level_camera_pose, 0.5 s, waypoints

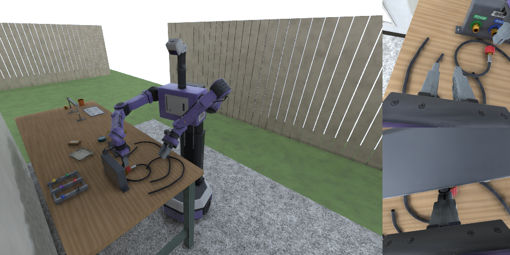R -400 726 903, 6 100 6, -71 0 70, 2. L -169 662 902, -50 71 -50, -71 0 71, 28. Base. Camera 804, 0 46 89, 100 -1 0
R400682476506600506429500570002 L458665476450571450429500571028 B500500500

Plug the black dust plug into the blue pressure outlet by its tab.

R398681474506600506429500570000
